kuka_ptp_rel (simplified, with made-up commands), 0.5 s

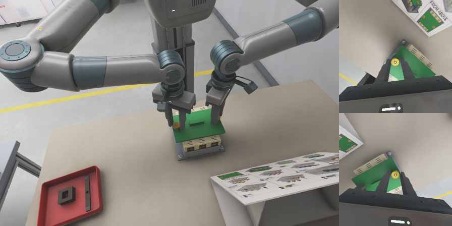R joints 81 46 -100 126 -105 81 -52, 473 -204 119, 0 0 -100, -73 -69 0, 36. L joints 84 10 -101 104 -99 80 -46, 500 -54 119, 0 0 -100, 62 -79 0, 36. Torso joints 830. Base. Camera 851 -314 676, -61 15 -78, 34 94 -9

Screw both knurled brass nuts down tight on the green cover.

R: PTP_REL {A1 3.78, A2 -0.56, A3 -4.74, A4 0.14, A5 0.88, A6 -3.20, A7 -58.23}
L: PTP_REL {A1 -2.48, A2 0.53, A3 3.09, A4 0.12, A5 -1.74, A6 2.95, A7 58.44}
SET_torso({t1 -0.9})
